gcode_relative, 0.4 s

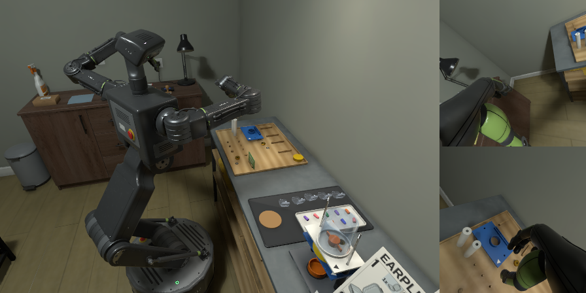R 576 -2 196, -1 -1 -100, 99 -14 -1, 38, tips 15 20 124, 23 73 126, 6 73 126, -10 40 66, -21 39 60. L 314 484 384, 0 0 -100, -100 0 0, 96, tips 15 12 123, 21 -106 124, 4 -106 125, -13 -107 122, -28 -104 102. Base. Camera -376 -891 815, 56 62 -55, 73 -68 -3

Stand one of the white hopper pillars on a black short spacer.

T1 G91 G1 X26.6 Y52.5 Z-30.5 A0.1 B0.1 C0.7 S37.7
T2 G91 G1 X0.0 Y0.0 Z0.0 A-0.1 B0.1 C0.0 S96.0
